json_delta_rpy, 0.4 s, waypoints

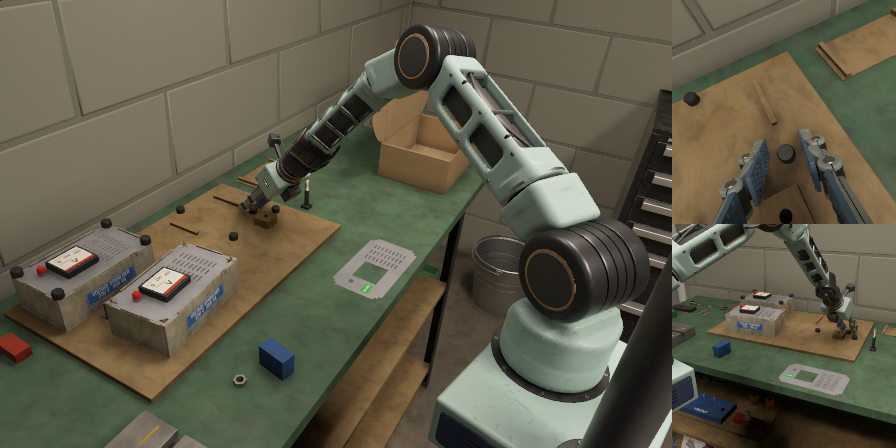R 782 -125 36, 66 0 -75, 0 -100 0, 37. Base. Camera -85 584 691, 55 -64 -53, -74 -67 5

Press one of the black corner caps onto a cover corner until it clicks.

{"arm": {"position": {"x": 0.8, "y": -0.3, "z": 18.1}, "rotation": {"roll": 0.1, "pitch": 0.5, "yaw": -0.7}}, "base": {"forward": 0.1, "left": 0.7, "turn_left": 0.0}}
